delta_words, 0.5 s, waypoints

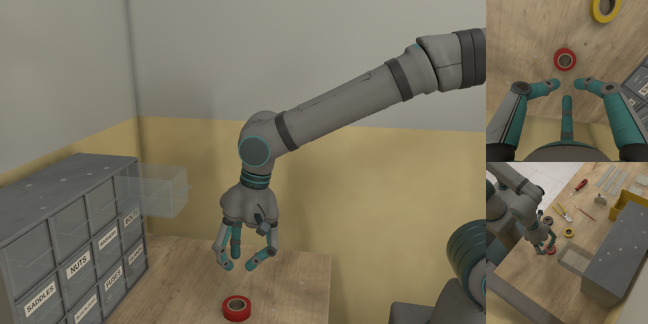R -13 466 718, -18 98 4, -94 -18 30, 32, tips 0 -26 179, 22 13 179, -22 13 179. Camera 578, 0 33 95, 100 1 0

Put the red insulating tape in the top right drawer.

R right 19 down 45 near 12 tipnear 2 tipright 10 open 1t500500500i499500500m500500500
